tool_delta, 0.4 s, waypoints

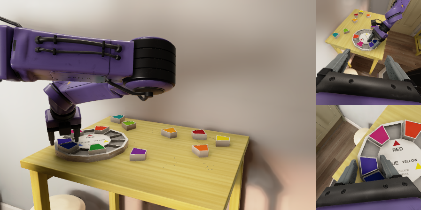R -294 340 833, -21 83 52, 93 0 38, 62. L -504 132 890, 82 56 -12, -21 10 -97, 94. Camera 382, 0 27 96, 100 0 0

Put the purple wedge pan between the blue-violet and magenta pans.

R520524479498500503500 L500500500
